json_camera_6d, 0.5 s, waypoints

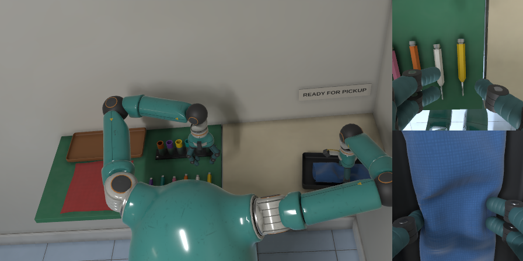R 544 151 1742, 16 59 79, 13 -81 57, 63, tips 0 -42 145, 12 38 147, -12 38 147. L 30 110 1745, 12 70 70, 98 2 -18, 36, tips 0 27 146, 12 -26 147, -12 -26 147. Base. Camera 1428, -14 -70 -70
{"right": {"position": [0.544, 0.151, 1.742], "rotation": [-0.978, -0.014, 0.208, 0.133, -0.809, 0.573], "gripper": 0.063, "thumb": [0.000, -0.042, 0.145], "index": [0.012, 0.038, 0.147], "middle": [-0.012, 0.038, 0.147]}, "left": {"position": [0.030, 0.110, 1.745], "rotation": [0.135, -0.713, 0.688, 0.984, 0.015, -0.177], "gripper": 0.036, "thumb": [0.000, 0.027, 0.146], "index": [0.012, -0.026, 0.147], "middle": [-0.012, -0.026, 0.147]}, "base": [0.000, 0.000, 0.000]}

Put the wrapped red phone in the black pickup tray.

{"right": {"position": [0.540, 0.125, 1.718], "rotation": [-0.978, -0.014, 0.208, 0.133, -0.809, 0.572], "gripper": 0.082, "thumb": [0.000, -0.051, 0.146], "index": [0.012, 0.049, 0.147], "middle": [-0.012, 0.049, 0.147]}, "left": {"position": [0.030, 0.110, 1.745], "rotation": [0.135, -0.713, 0.688, 0.984, 0.015, -0.177], "gripper": 0.036, "thumb": [0.000, 0.028, 0.145], "index": [0.012, -0.027, 0.147], "middle": [-0.012, -0.027, 0.146]}, "base": [0.000, 0.000, 0.000]}
